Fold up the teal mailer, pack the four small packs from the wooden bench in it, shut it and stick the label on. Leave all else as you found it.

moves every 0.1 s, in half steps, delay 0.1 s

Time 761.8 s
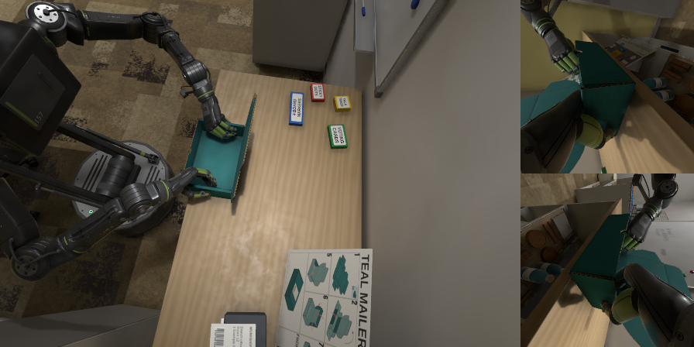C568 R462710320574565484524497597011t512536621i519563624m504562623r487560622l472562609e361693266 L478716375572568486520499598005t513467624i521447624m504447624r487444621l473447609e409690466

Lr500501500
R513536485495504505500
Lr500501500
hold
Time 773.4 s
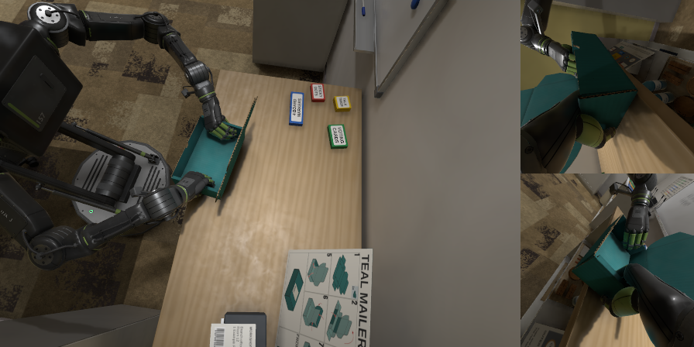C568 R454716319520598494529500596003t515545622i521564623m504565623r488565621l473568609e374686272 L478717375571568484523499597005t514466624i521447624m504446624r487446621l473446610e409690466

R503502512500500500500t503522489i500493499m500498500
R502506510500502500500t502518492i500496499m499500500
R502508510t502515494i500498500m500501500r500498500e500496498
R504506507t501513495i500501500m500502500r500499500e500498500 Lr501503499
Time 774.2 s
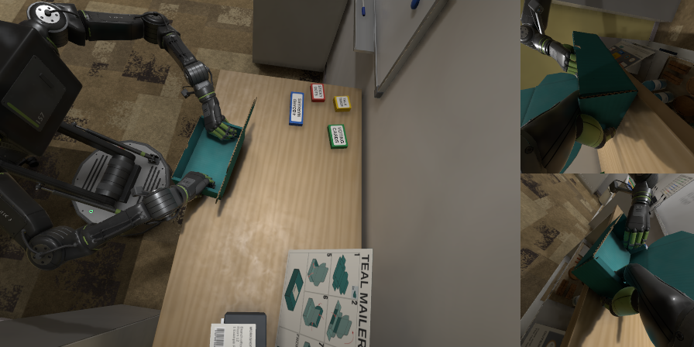C568 R455717320520598494530500595006t515543623i521563623m504567624r488565620l473568609e373686272 L478717375571568484523499597005t514466624i521447624m504446624r487446622l473446610e409689466

Ri500504501
Rt501509497i500503501m500501501r500501501
hold
hold
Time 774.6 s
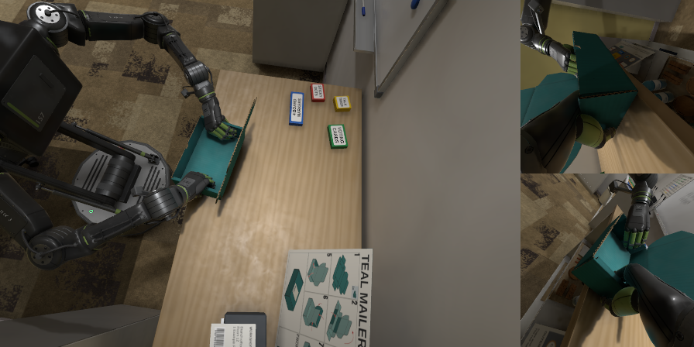C568 R455717320520598494530500595007t515543623i521564623m504568625r488565621l473568609e373686272 L478717375571568484523499597005t514466624i521447624m504446624r487446622l473446610e409689466

Rr500499500
Rt500506498i500502501
R501502506500500498500t500501500i500501500r500501500
R503498505499500494500t500501500i500499500m500498500r500498500l500498500
R503494503498500492500t500501500i500499500m500495500r500497500l500497500
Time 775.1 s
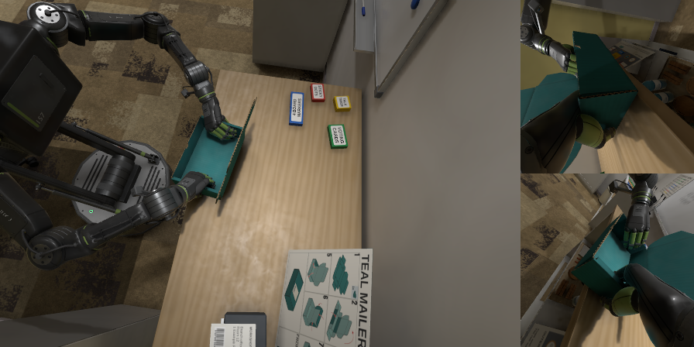C568 R455717320520598493530500595008t515542623i520564624m504568625r488565621l473568609e373686272 L478717375571568484523499597005t514466624i521447624m504446624r487446622l473446610e409689466

R504492501495500487500t500502499i500499500m500494500l500497500
R506492501493500479500
R508492498492500473500
R510492498491500467500t499504499i500498500m500498500
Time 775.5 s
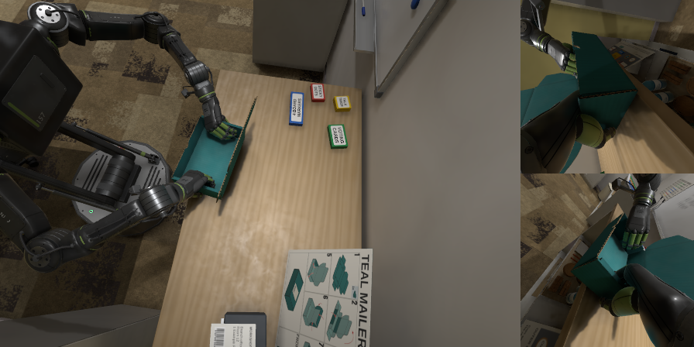C568 R456716320533594490530500595008t516540624i520564624m504563625r488563621l473565609e370687269 L478717375571568484523499597005t514466624i521447624m504446624r487446621l473446610e409689466

R512494497488500466500t499505498m500497499
R511496495488500466500i500497499r500498499
R509500496491500467500t499506498m500497498
R511500495491500467500t499506498i500497499r500497499
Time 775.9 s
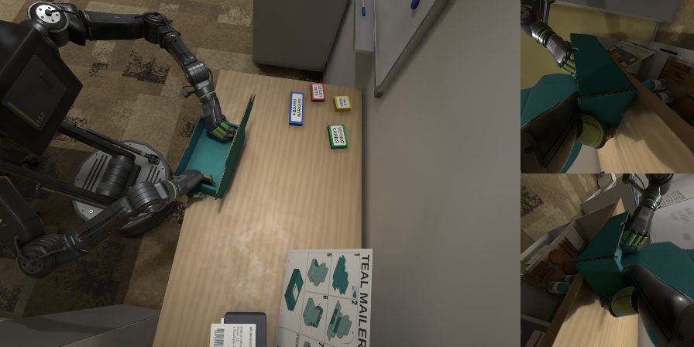C568 R459715319552583483530500595006t516541624i521562624m504562625r487563621l473565609e366689267 L478717375571568484523499597005t514466624i521447624m504446624r487446621l473446609e409689466

R511498495489500470500t500508497i500501501m500497499r500499500l500497500
R507500496493500477500t502522490i500493499m500494498r500498499
R506500499497500484500t504534480i500485495m500489496r501495499
R504500501t503535478i499483493m500488495r501494498l500497499
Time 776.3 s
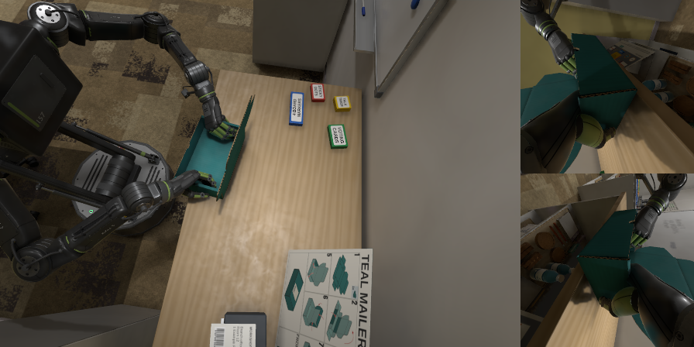C568 R461714318568570478530500595005t517542623i521562624m504563625r487563621l473563609e361693266 L478717375571568485522499598005t514466624i521447624m504446624r487446621l473446609e409689466

R505498503i499483493m500488495 Lt503477492
R505498505t502535479
Rm501488495
hold
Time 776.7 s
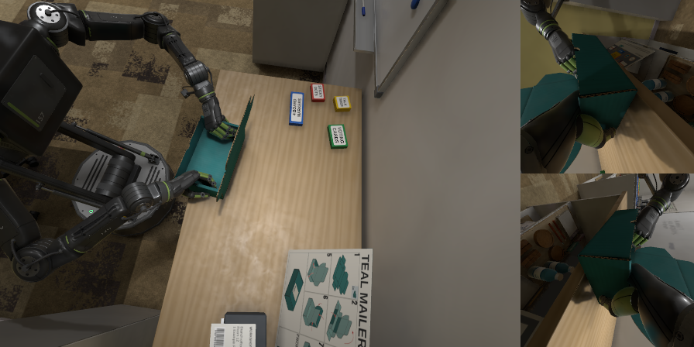C568 R462714318569569478530500595003t518543623i521561624m504562625r488562621l472562609e361693266 L478717375572568485522499598005t514467624i521448623m504446624r487446621l473446609e409689466

R503498503499502494500
hold
hold
hold
R507502505499498494500 L502516500497506497500t504473489i499509496m501504498l500501499
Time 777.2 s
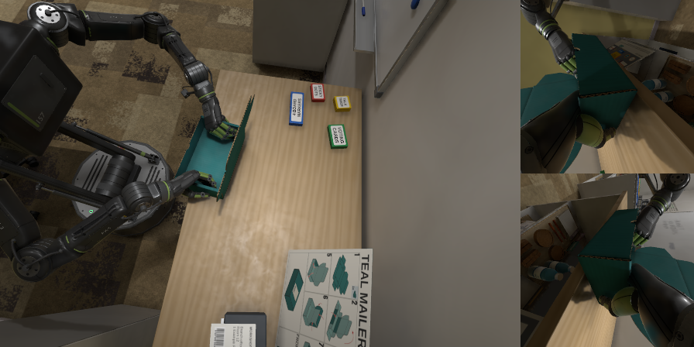C568 R462714318569568477530501595003t518543623i521561624m504562625r488562621l473562609e361693266 L478717375572568485522499598005t514467624i521448623m504446624r487446621l473446609e409689466

R511506506 L506510501497508497500t506461480i499516493m501508496r501505498l500502499
R511508506501498496500 L511504502497510495500t506459478i499516492
R509508504501496496500t501535478l501499500 L511500502495510495500t507458478i500517492m500509496
R505510503 Lt507458477m500508496
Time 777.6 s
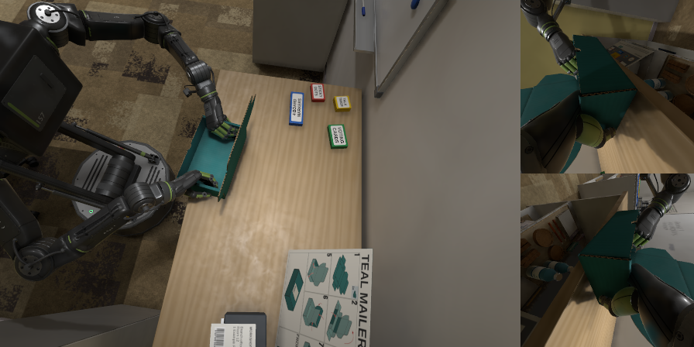C568 R463715319570568479529500596003t518543623i521561624m504561625r488562621l472562609e362693266 L480717376571569484524498597004t514467624i517449623m505448624r488447621l472447609e409689466

L500500500495508497500
hold
hold
B501500499
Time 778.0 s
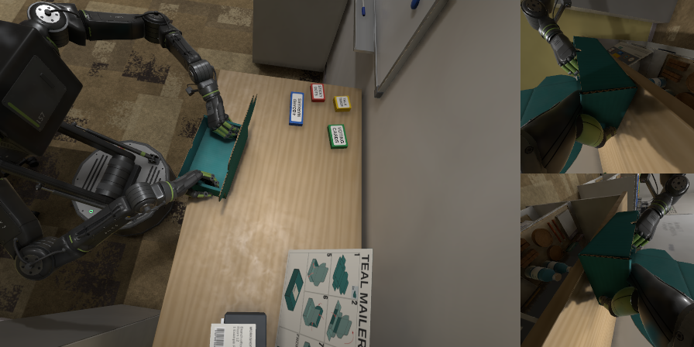C568 R464715319570568479528500596003t517543623i521561624m504561625r488561621l473562609e362693267 L481716376571568482526498597003t515466624i523448624m504448624r488447621l473447609e410688465

B508502495
B520506486
L502506498496504499500 B533510476
B542512470
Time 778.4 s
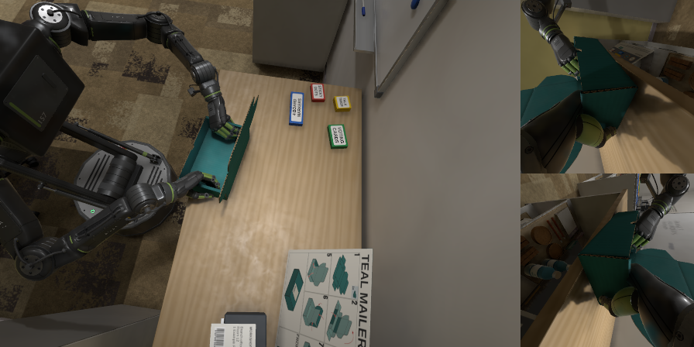C568 R465714317570567478530500595003t517543623i521561624m504561625r488561621l473562609e364694266 L484716373571567480528498596003t516466624i523448624m504448624r488447621l473447609e415689464

B548514466
L501504496 B548514466
Lt504458477i496518490l501501500 B544512469
Rt500535479r500496499 B535510475
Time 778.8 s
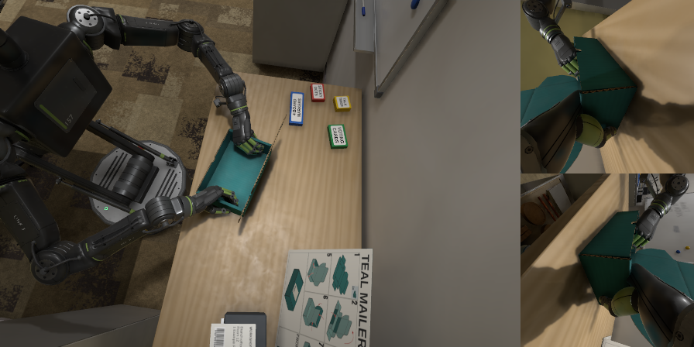C568 R482715302566569470541501591003t518543623i521561624m504561625r488561621l473562609e376693262 L507717356568568473539499592003t516466624i523448624m504448624r488447621l473447609e450688453

B523507483
hold
Rt504536478i499485494l500499500
hold
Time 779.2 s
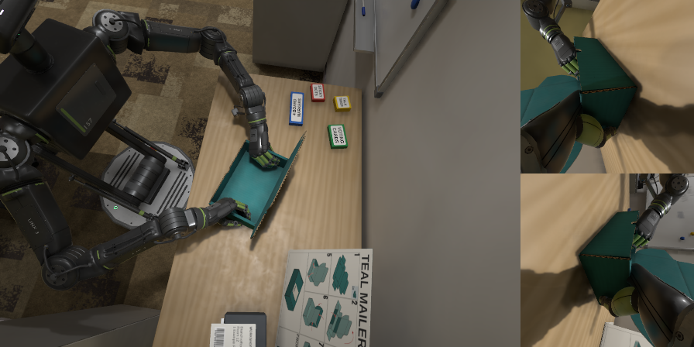C568 R488715295565569467545500590003t517543623i521561624m504561625r488562621l473562609e378693261 L515716348566568470542499591003t515466624i522448624m504448624r488447621l473447609e459688449

hold
R502512500
hold
hold
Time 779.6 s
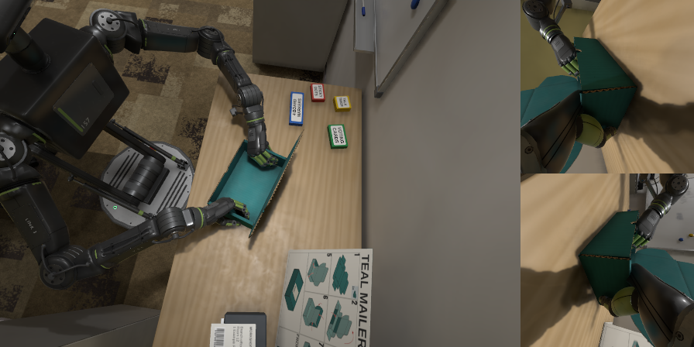C568 R487715296566568467544500590003t518543623i520561624m504561625r488562621l473562609e378693261 L514716349567568470542499591003t515466624i522448624m504448624r488447621l473447609e458688449

R500498500500500500500 L500498500500500500500
hold
hold
R498498500
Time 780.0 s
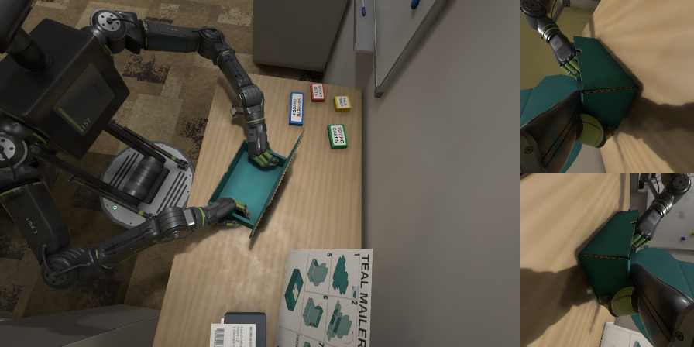C568 R488715295564569467544501590003t517543623i520561624m504561625r488562621l473562609e379693261 L514717348566569471542498591003t515466624i522448624m504447624r488447621l473447609e459688449

R501498496 L497498497498500498500
R504500489502498498500 L498500492498498498500
R508500482502494498500 L499498488498496498500t503459478i497519490m501509495
R510500479500494498500 L498498484498496498500
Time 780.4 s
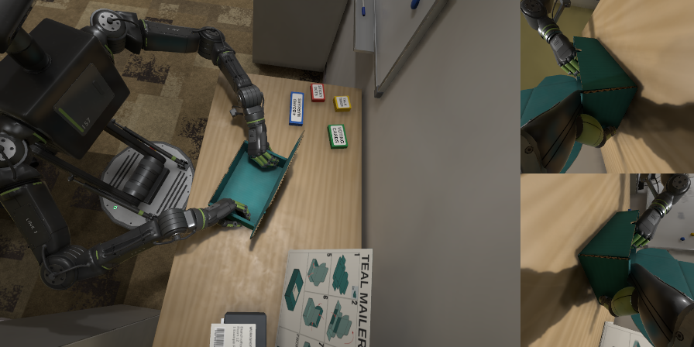C568 R488715294565569468543501590003t517543623i520561624m504561625r488562621l473562609e379692261 L514716348567568472541498591003t515466624i522448624m504447624r488447621l473447609e459688447

R508500480500496498500 L499498486498496498500
R505500487502496498500 L498498490t502468486i498515492m500507496r500503499
R502506491 L499498494t500488497i499505498m500502499r500501500l500501500
R499512496 L498496498t500501500i502499500m500499500r500499500l500499500
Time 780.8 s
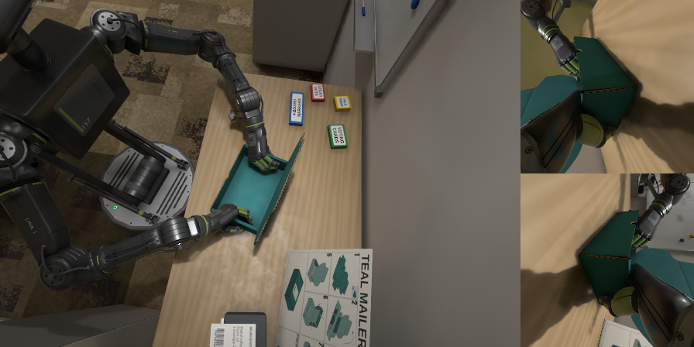C568 R490714291566569470540501592003t517543623i520561624m504561625r488562621l473561609e379691261 L514716345568569474538498592004t515466624i520448624m504447624r488447621l473447609e460689446

R498518498 L498494500498500498500t501503499i503497500m500497500r500497500l500498500
R498522498500500498500 L500494500t500504499i501495500m500495500r500495500l501496500
R498522498 L500492500t500513499i501482500m500485500r500487500l500480500
Rt503535479r501495498l500498500 L496488501t499511500i500483501m500485501l499482500
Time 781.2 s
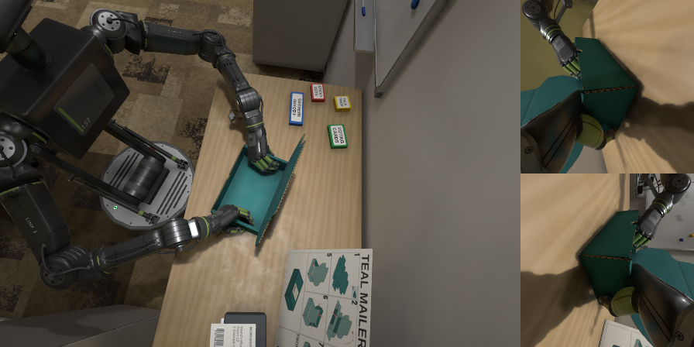C568 R490715291566569471540500592003t517543623i520561624m504561625r488562621l473562609e380691261 L514715345568568474538498593013t515471624i522443624m504443624r488443621l474444609e460688445

L485474505501500506500t500506500i499489501m500489501r500490500
L472456512505500515500t500500501m500495501r500492500l499495500
L457430518512502526500r500495500
L453412519516500535500
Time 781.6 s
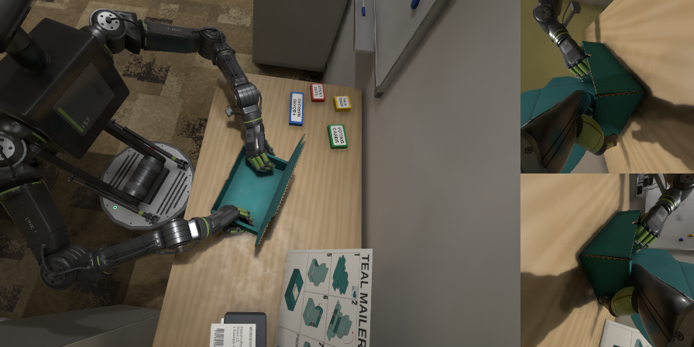C568 R490715290566569471540500592003t517543623i520561624m504561625r488561621l472561609e380691261 L510708347562574475538499592036t515479624i521429625m504429625r488429621l472427609e461683447

L466408512511490539500
L483408498502476538500
L493406485494458538500
L494402473488442538500
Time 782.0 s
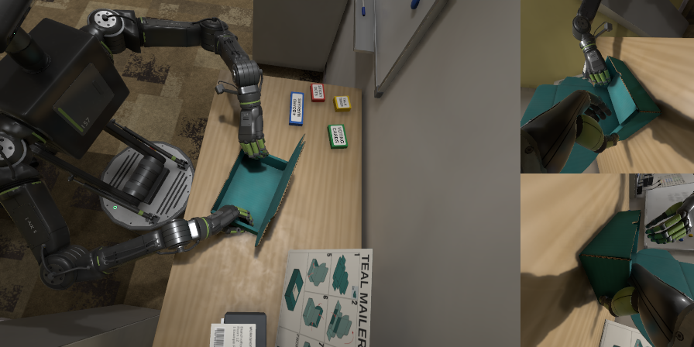C568 R490715290566569471540500592003t517543623i520561624m504561625r488561621l472561609e380691261 L503691349544588484530503595035t515479625i521429625m504428625r488428621l472426609e465674443

L492402465486434540500e513444458
L489402459485430542500e510438455
L489408457484430540500
L491416457485434534500
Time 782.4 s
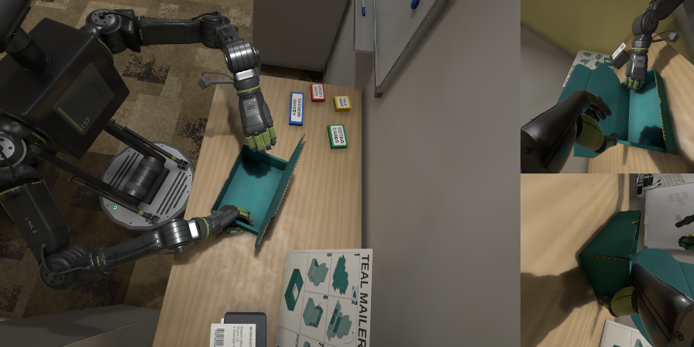C568 R490715290566569471540500592003t517543623i520561624m504561625r488561621l472561609e380692261 L500668341518598489473515595035t515479625i521429625m504428625r488428621l472426609e468659430

L501422451488434521500
L516430443494434510500
L535436435498436502500
L550442430500440500500
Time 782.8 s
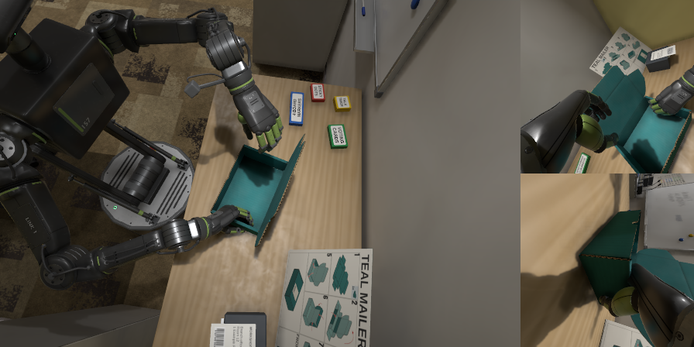C568 R490715290566569471540500592003t517543623i520561624m504561625r488561621l472561609e380692261 L501653331509599488433515573035t515479625i521429625m504428625r488428621l472426609e467649418

L552456437500454498500
L546470451500468498500
L545482461502478498500e449456419
L541498472502488498500e454468441
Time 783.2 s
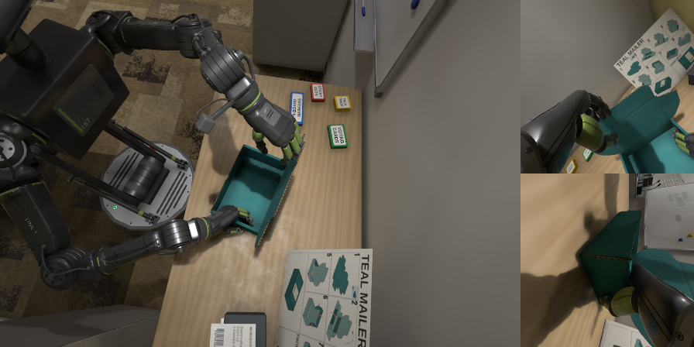C568 R490715290566569472540500592003t517543623i520561624m504561625r488561621l472561609e380692261 L511643318512599492411514544035t515478625i521429625m504428625r488428621l472426609e458635395

L537512484e468486458
L525514492
L510504498498500498500
hold
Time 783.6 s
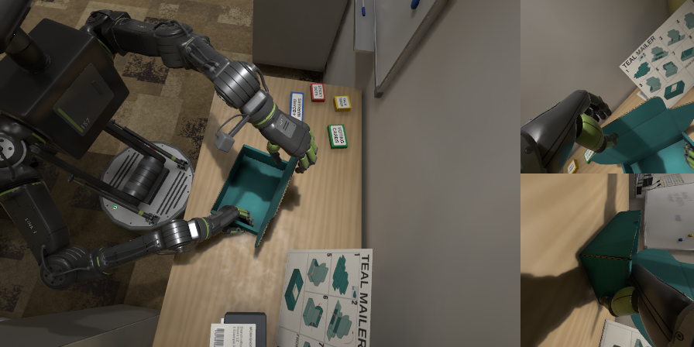C568 R490715290566569472540500592003t517543623i520561624m504561625r488561621l472561609e380691261 L518644314513599493409515539035t515478625i521429625m504428625r488428621l472426609e450631385

hold
hold
hold
L501498504
L501498506
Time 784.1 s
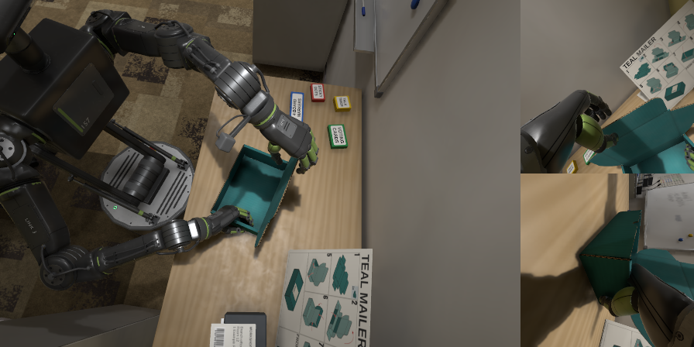C568 R490715290566569472540500592003t517543623i520561624m504561625r488561621l472561609e380691261 L519644314513599492409515539035t515478625i521429625m504428625r488428621l472426609e451631385

hold
hold
L498498502
hold
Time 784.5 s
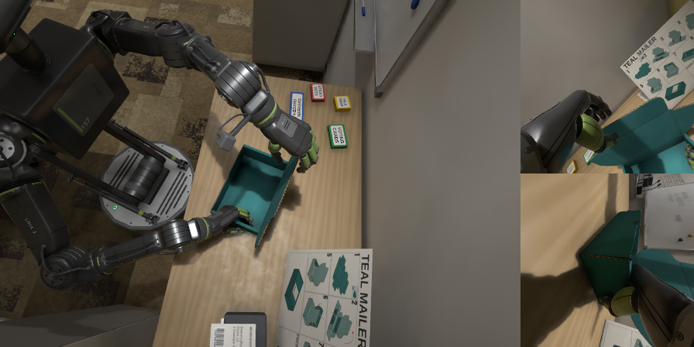C568 R490715290566569472540500592003t517543623i520561624m504561625r488561621l472561609e380691261 L519644314513599492409515539035t515478625i521429625m504428625r488428621l472426609e451631386

L506508499t500499500m500501500r500501500l500501500
L519526492500502500500
L520538489t500496499i500501500r500503500l500503500
L507544496t501486497i500506499m500503499e521518520
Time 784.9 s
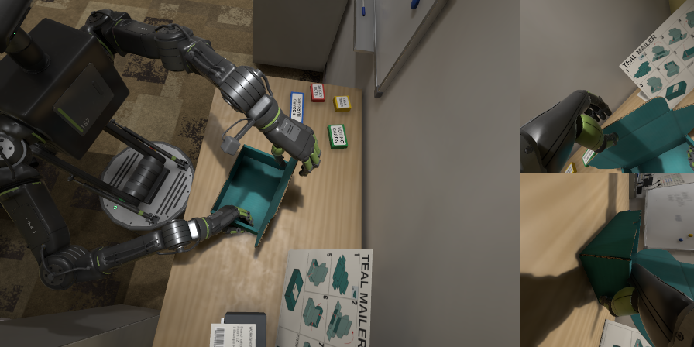C568 R490715290566569472540500592003t517543623i520561624m504561625r488561621l472561609e380691261 L521648313513599492410515540034t515478625i521429625m504429625r488429621l472427609e450632384

L497538505t500495500i500504500m500505500r500505500l500505500e531514538
L497520507t499498500i500504500m500505500r500505500l500505500
L498504502t499500501i500503500m500504500r500505500l500505500
Li500504500m500505500r500505500l500506500
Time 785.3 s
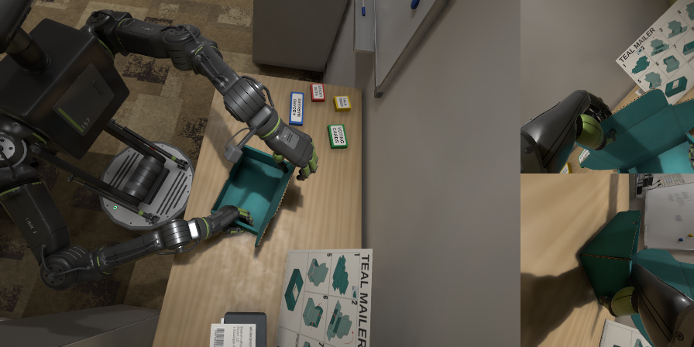C568 R490715290566569471540500592003t517543623i520561624m504561625r488561621l472561609e380691261 L521654313514599492410516540022t515471624i521434625m504434625r488434621l472432610e454635388

Lt500497500m500505500r500505500l500506500
Lt500497500i500503500m500505500r500505500l500506500
Lt500497500i500504500m500505500r500505500l500506500
Lt500497500m500505500r500505500l500506500
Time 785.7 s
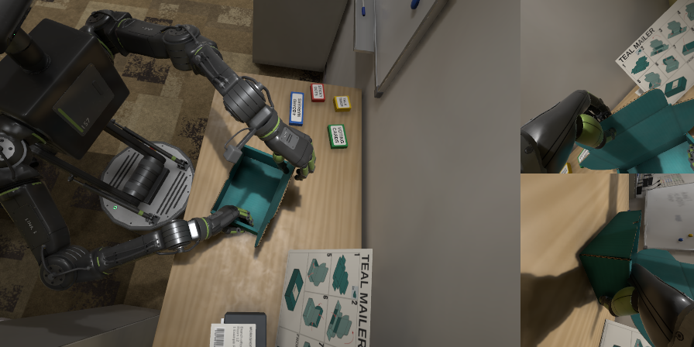C568 R490715290566569472540500592003t517543623i520561624m504561625r488561621l472561609e380691261 L521654313514599492410516540014t515468624i521438625m504440625r488441622l472440610e454635388

Lt500496500i500504500m500505500r500505500l500506500
Lt500496500i500504500m500505500r500505500
Lt500496500i500504500m500505500r500505500
Lt500501500i500504500m500504500r500503500
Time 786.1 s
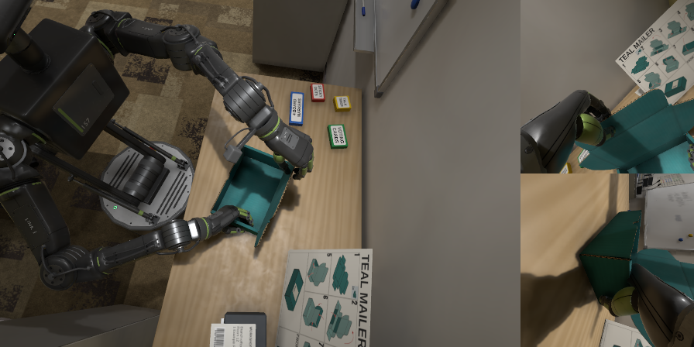C568 R490715290566569471540500592003t517543623i520561624m504561625r488561621l472561609e380691261 L521654313513599492410515540005t515464624i521443625m504446625r488447622l472446610e454635388

Li500504500r500501500
Li500504501
Lt501492498i500502499m500502499r500501499l501502499
Lt502475491i499510495m500506497r500503499
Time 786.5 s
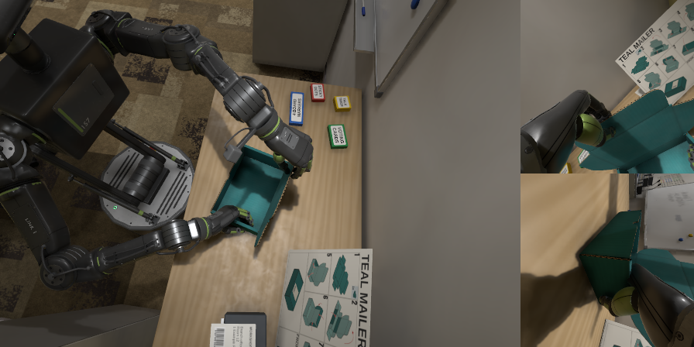C568 R490715290566569471540500592003t517543623i520561624m504561625r488561621l472561609e380691261 L521654313513599492410515540002t515465624i521448626m504449626r488449622l472447610e454635388

Lt505463481i499516490m501510494r501505498l501503499
Lt505460478i499518490m501512493r501506497
L497496505499500494500i500519490m501513493r501507497
L490496508492498483500
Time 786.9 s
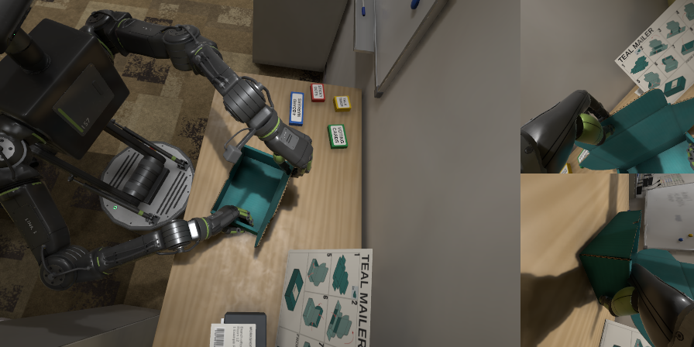C568 R490715290566569472540500592003t517543623i520561624m504561625r488561621l472561609e380691261 L521654313515599492410517541000t515461624i519449624m505450625r487449621l472447609e455635389

L484498512489498476500l501504499
L481500515486498472500i500518491
L475500516482498463500
L469502517480498455500
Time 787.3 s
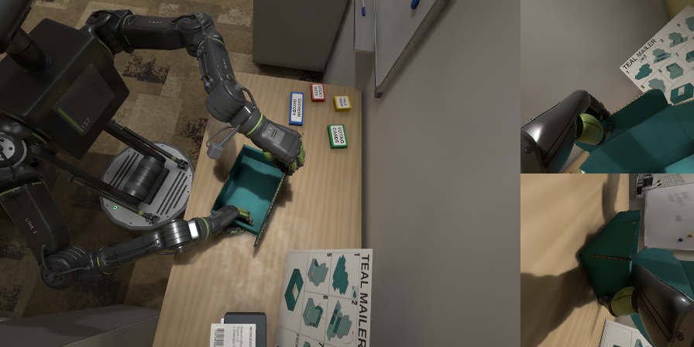C568 R490715290566569472540500592003t517543623i520561624m504561625r488561621l472561609e380691261 L518654314533593484415537538000t515462624i519449624m502450625r487449622l471447610e461638402

L469502517477498450500r502507497l503506498e517516560
L470504515474498448500
L474506512474498446500
L478508511474496446500
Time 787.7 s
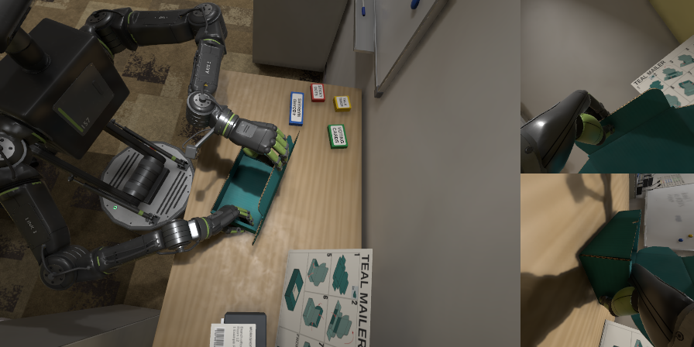C568 R490715291566569472539500592003t517543623i520561624m504561625r488562621l472561609e380691261 L512655317567566468440575529000t515462624i519449624m502450625r488449622l471445610e466645417

L482510510474496448500
L482512510472496447500e505550495
L480516511472496449500e502546489
Re492510502 L476520511475496452500
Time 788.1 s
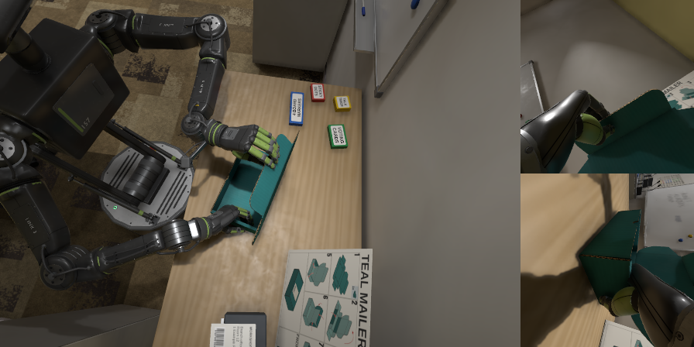C568 R490715291567569472539500592003t517543623i520561624m504561625r488562621l472561609e380692261 L507658319586531459473595514000t515462624i519449624m502450625r488449622l471445611e467655418

L478526511479496462500
L481530508481496469500i500517491
L486538503485498481500
L493542497492498490500
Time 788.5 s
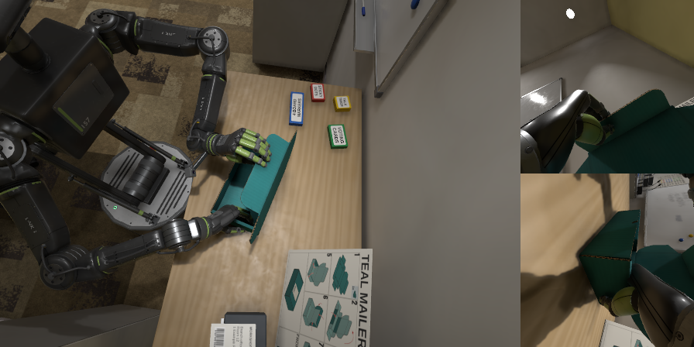C568 R490715291566569471540500592003t517543623i520561624m504561625r488562621l472561609e380691261 L503663322590505458496600503000t515461624i521450624m502450626r488449622l471447610e467663416

L499544496494498493500t505462478i499516492m503513492r501508496
Rt504535478r500496499 L503546493495498495500
L510546490494500493500
L517546484496500493500t506462478i501516492m502515491l500501500
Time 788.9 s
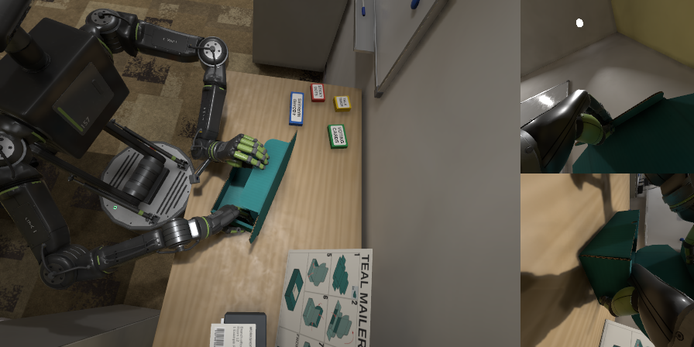C568 R490715291566569471540501591003t517543623i520561624m504561625r488562621l472561609e380691261 L503669322591498458502600500000t514461624i518449624m503448626r487449622l473451609e466668414

L522546481499500496500i501517491l499500500
L522544481500500502500t507462478i501519490m502515493r502507497l500501500
L502524489505502515500e500498502
L479500498513502530500t505469484i498517492m501514493r501507497e510474525
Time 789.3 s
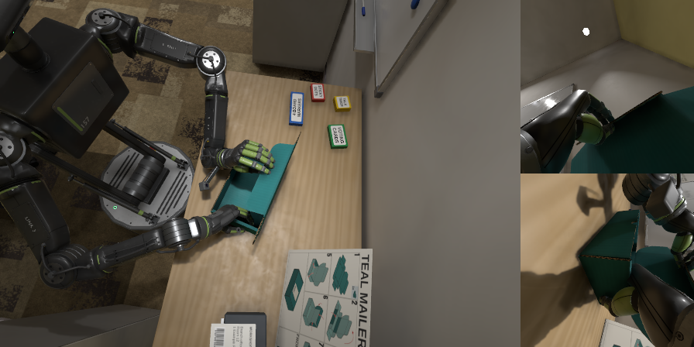C568 R490715291566569470541501591003t517543623i520561624m504561625r488562621l472561609e380691261 L507672321591490459509600497000t514460623i521446625m501444627r487446623l472451609e465673409

L478484501517500539500t502488496i500507498m504507497r500503499l501500500e511462530
L485474497517502541500t500501500i501500500m503501499r499500500
L490470494516502537500t500502500i499498500m501498500r500498500l499498500
Rt503529484i500487495m500491496 L495470495515500531500t500504500i500495500m501495500r500495500l498496499
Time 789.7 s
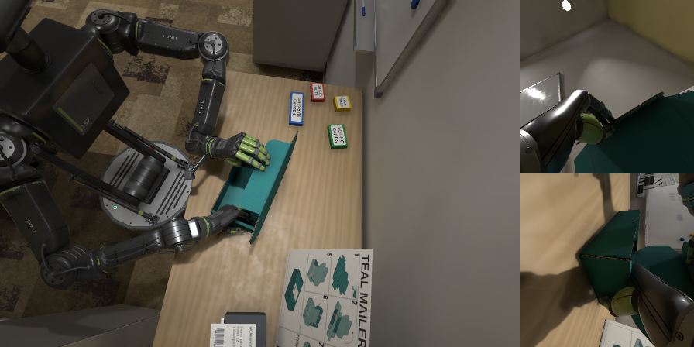C568 R490715290566569471540500591003t517543623i520561624m504561625r488562621l472561609e380691261 L503667321589521459481598509003t515462624i522445625m504444627r486445623l472450609e467664417

R498516498t501512496i500495499m500496499r500498500l500499500 L498474498511500524500t500512500i500486500m500486500r500486499l499482500
R498510498t500499500i500501500m500501500r500501500l500501500 L497480503508500519500t500507500i500493500m501495499r501491499l500479500
R498502498t500497500i500503500m500503500r500503500l500503500e494504499 L491480506505500515500t500514500i500487500m500488498r501490499l504475498e500474508
R498496498t500496500i500505500m500505500r500505500l500505500e495500497 L481476508505500515500t500515500i500485500m500486498r501489500l503482499
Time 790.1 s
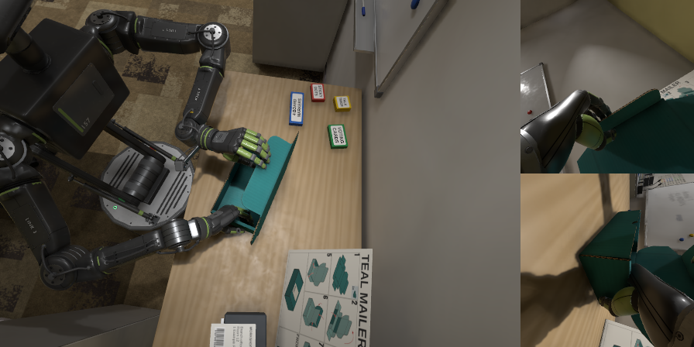C568 R490715290566569471540500592007t517541624i520563624m504563625r488563622l473562609e380691261 L502663322584537461466593515024t515472624i522434625m504434626r487433622l472427609e468658419

R498490500t499481500i500514501m500512500r500511500l500512500 L459470519508500517500m500487499r500489500l501492500
R497486503t498482501m500509500r500508500l500510500 L437466528508500517500i499493500r500491500l499498501
R497486503i501506501m500504500r500504500 L452474523506500511500l499500501e500478510
Ri501497500m500499500 L482492510503500503500e498484500
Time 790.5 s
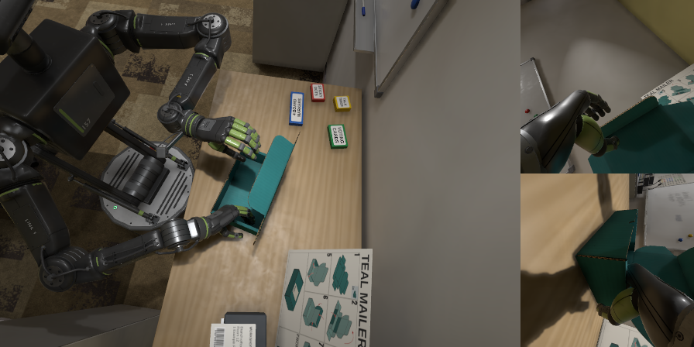C568 R490713290567568470540500592036t515523624i521576625m504573625r487572622l473574609e379690260 L492658326579549463456587520049t514485624i521421625m504421625r488421622l473418609e468652422

Le500498500
Ri500497500
hold
L498498502
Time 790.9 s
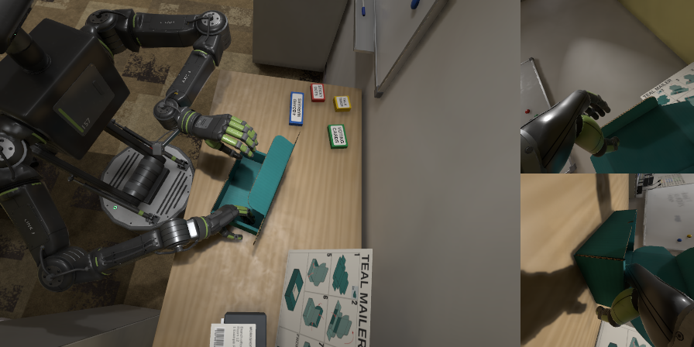C568 R490713290567568470540500592035t515522624i521572625m504572625r488572622l473574609e379690260 L492658326579549463456587520050t514485624i521421625m504421625r488421622l473418609e467652422

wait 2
R497496503 L498496502
R495496505
L497496503
R498496502
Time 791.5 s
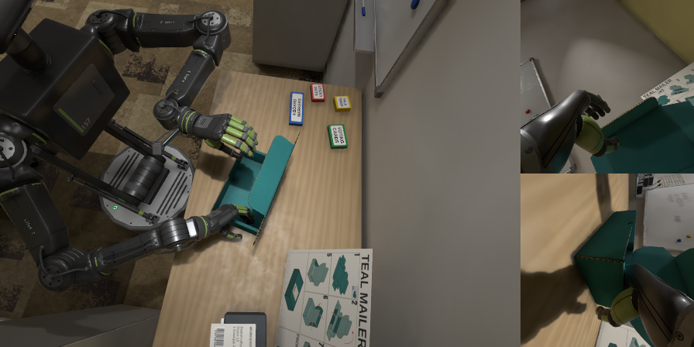C568 R490713291567568470540500592035t515521624i521572625m504572625r488572622l473574609e379690260 L492657326579549463456587520050t514485624i521421625m504421625r488421622l473418609e467652422

L498498500
R497494503500500502500 L498500502501498504500t501505500i500496500m500495500r500495500l500496500
R484466510505500511500 L498508519506492527500t501511500i500489500m500489500r500488500l500492499
R469432517511500522500 L498516537514484552500e500486508
